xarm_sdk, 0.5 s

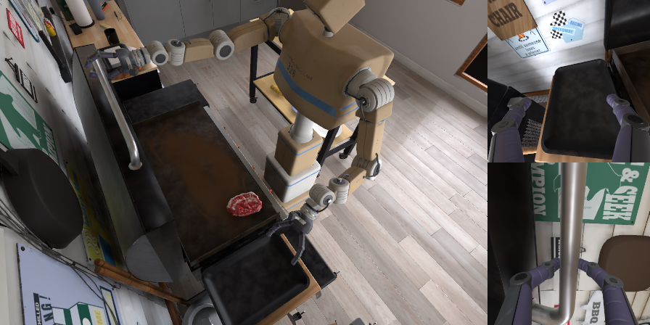R 818 -287 1497, 100 -1 4, -4 0 100, 20, tips 0 -19 146, 0 18 147. L 489 474 1114, 80 22 -56, 7 -96 -27, 121, tips 0 69 146, 0 -69 147. Camera 764 653 2056, -30 -49 -82, -86 51 1
right.set_servo_cartesian([817.8, -287.5, 1497.1, 87.9, 0.2, 89.5])
right.set_gripper_position(137)
right.move_thumb(0.0, -18.8, 145.9)
right.move_index(0.0, 18.1, 146.9)
left.set_servo_cartesian([488.6, 474.3, 1114.1, -154.2, -51.2, -16.5])
left.set_gripper_position(816)
left.move_thumb(0.0, 69.1, 145.8)
left.move_index(0.0, -68.6, 146.7)

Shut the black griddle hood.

right.set_servo_cartesian([817.9, -287.5, 1497.0, 87.9, 0.1, 89.5])
right.set_gripper_position(4)
right.move_thumb(0.0, -9.1, 145.9)
right.move_index(0.0, 7.0, 147.0)
left.set_servo_cartesian([488.4, 474.4, 1114.0, -154.2, -51.2, -16.5])
left.set_gripper_position(817)
left.move_index(0.0, -69.5, 146.2)
